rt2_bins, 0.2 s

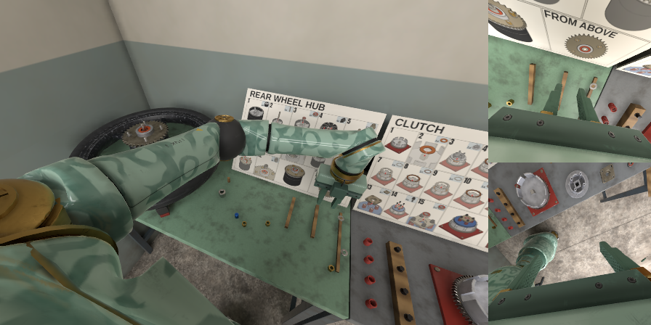R 314 -477 341, 1 0 -100, 1 -100 0, 110. L 538 19 66, -1 1 -100, 21 -98 -1, 30. Base. Head 35 45. Camera 152 46 530, 58 41 -71, 57 -82 0

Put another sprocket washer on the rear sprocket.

0 128 128 128 128 128 128 0 133 101 118 128 128 128 186 128 128 128 128 128
